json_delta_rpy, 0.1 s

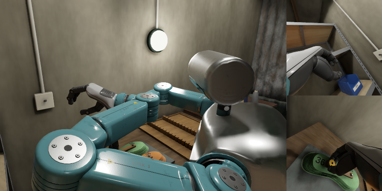R 535 -125 73, -1 1 -100, 76 -64 -1, 16, tips 14 29 124, 24 61 126, 6 60 125. L 506 124 392, 83 5 -55, -53 -25 -81, 31, tips 15 -24 124, 24 -70 125, 6 -70 125. Base. Camera 101 594 614, 35 -89 -30, -93 -37 0

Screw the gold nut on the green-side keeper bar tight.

{"right": {"position": {"x": 0.9, "y": 0.1, "z": 0.8}, "rotation": {"roll": -0.3, "pitch": 0.1, "yaw": -11.7}, "grip": 0.01}}
